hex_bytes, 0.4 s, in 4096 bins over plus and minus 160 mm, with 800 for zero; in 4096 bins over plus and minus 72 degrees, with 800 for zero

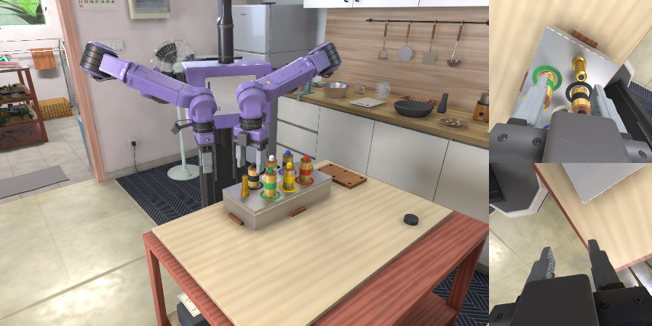R -130 465 992, 0 100 0, 28 0 -96, 48. L 15 433 924, -1 100 -1, -82 0 57, 60. Base. Camera 634, 0 42 91, 100 1 0

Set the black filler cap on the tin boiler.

9189B37678047FC33F7D65D83FE8568088246FB5BC800800800
